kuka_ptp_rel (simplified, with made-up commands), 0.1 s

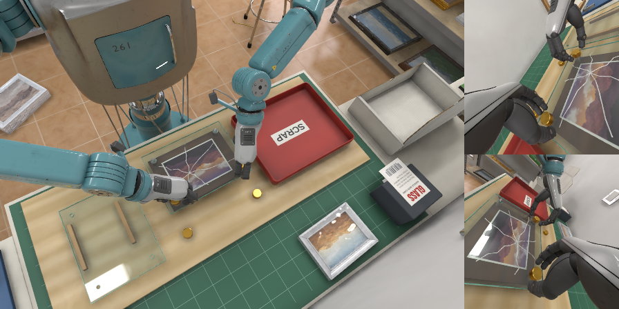R joints 103 38 -109 96 97 -37 -8, 528 -98 66, 0 -1 -100, 46 89 -1, 34, tips 15 22 124, 24 71 126, 7 72 125. L joints 109 34 -117 108 57 -45 64, 526 93 65, 0 1 -100, -88 47 1, 35, tips 15 -22 125, 24 -72 126, 6 -71 125. Torso joints 288. Base. Camera 770 -130 768, -35 28 -89, 51 86 6

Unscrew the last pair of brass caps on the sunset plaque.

R: PTP_REL {A1 1.37, A2 -0.39, A3 -1.90, A4 2.62, A5 -9.72, A6 -0.37, A7 15.63}
R: GRIP(34.5)
L: PTP_REL {A1 1.62, A2 -0.52, A3 -2.59, A4 -2.17, A5 8.95, A6 5.07, A7 -12.76}
L: GRIP(35.1)
